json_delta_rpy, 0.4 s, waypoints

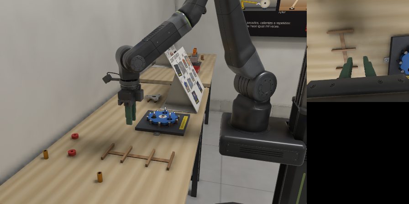R 487 242 116, 0 -1 -100, 1 -100 1, 27. Base. Camera 184 1013 494, 26 -90 -35, -96 -27 0

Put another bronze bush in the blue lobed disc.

{"arm": {"position": {"x": 18.4, "y": 142.9, "z": 0.2}, "rotation": {"roll": 0.3, "pitch": 0.0, "yaw": 11.1}, "grip": 0.27}, "base": {"forward": -0.1, "left": -0.1, "turn_left": 0.0}}
